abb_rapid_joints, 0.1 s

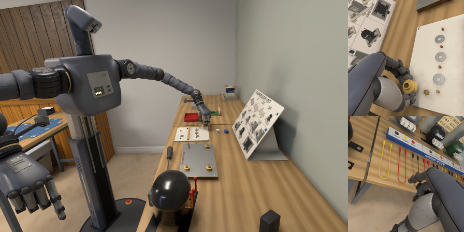R joints 73 102 -83 116 76 -44 21, 431 -480 230, 0 0 -100, 100 0 0, 72, tips 15 -12 123, 15 105 124, 6 43 74, -10 40 66, -22 39 60. L joints 1 79 -29 76 125 -39 -70, 431 538 42, 0 0 -100, -84 55 0, 23, tips 15 -27 125, 23 -65 125, 6 -65 125, -10 -41 61, -21 -40 55. Torso joints 766. Base. Camera 873 -627 538, -48 82 -32, 88 48 -8
T_ROB_R: MoveAbsJ [72.9,101.5,-83.4,115.7,76.0,-43.9,20.8], vmax, fine, tool0;
T_ROB_R: g_MoveTo 71.7;
T_ROB_R: Set_thumb [15.1,-12.3,123.0];
T_ROB_R: Set_index [15.4,105.3,123.8];
T_ROB_R: Set_middle [5.9,43.5,74.0];
T_ROB_R: Set_ring [-10.3,40.1,66.5];
T_ROB_R: Set_little [-21.6,39.0,60.2];
T_ROB_L: MoveAbsJ [1.2,78.5,-29.1,76.4,124.8,-38.6,-69.8], vmax, fine, tool0;
T_ROB_L: g_MoveTo 22.6;
T_ROB_L: Set_thumb [14.8,-27.2,124.5];
T_ROB_L: Set_index [23.4,-64.6,125.5];
T_ROB_L: Set_middle [5.9,-65.1,124.9];
T_ROB_L: Set_ring [-9.9,-40.7,61.0];
T_ROB_L: Set_little [-21.4,-40.0,55.4];
Set_torso [766.0];
Set_base [0.0,0.0,0.0];

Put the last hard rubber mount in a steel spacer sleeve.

T_ROB_R: MoveAbsJ [72.9,101.5,-83.4,115.7,76.0,-43.9,20.9], vmax, fine, tool0;
T_ROB_R: g_MoveTo 71.3;
T_ROB_R: Set_thumb [14.9,-12.0,123.1];
T_ROB_R: Set_index [15.8,105.6,124.2];
T_ROB_R: Set_middle [5.9,43.5,73.9];
T_ROB_R: Set_ring [-10.4,40.1,67.1];
T_ROB_R: Set_little [-21.4,39.0,60.0];
T_ROB_L: MoveAbsJ [0.3,80.7,-28.3,78.1,126.1,-38.6,-69.0], vmax, fine, tool0;
T_ROB_L: g_MoveTo 7.2;
T_ROB_L: Set_thumb [15.7,-32.2,123.5];
T_ROB_L: Set_index [22.9,-61.3,124.6];
T_ROB_L: Set_middle [6.0,-64.9,124.8];
T_ROB_L: Set_ring [-10.1,-40.4,61.2];
T_ROB_L: Set_little [-21.0,-40.0,55.3];
